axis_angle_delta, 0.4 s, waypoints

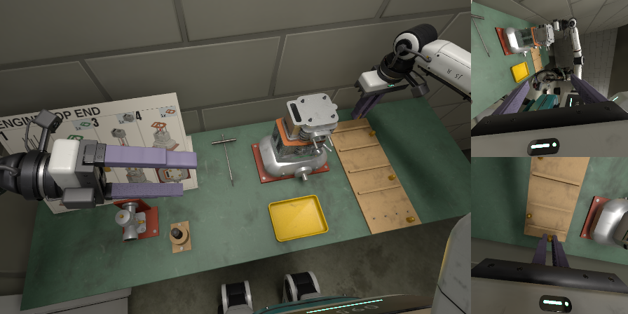R 601 -318 99, 1 -1 -100, -11 99 -1, 13. L 360 201 334, 0 -94 -34, 1 -34 94, 110. Base. Camera 204 136 708, 44 -7 -90, -14 -99 1

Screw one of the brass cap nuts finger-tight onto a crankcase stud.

right position: -6.3 6.9 13.5; rotation: 0.00 0.06 1.00 11.4; gripper: 0.0
left position: 0.0 0.0 0.0
base: 0.0 0.0 0.0
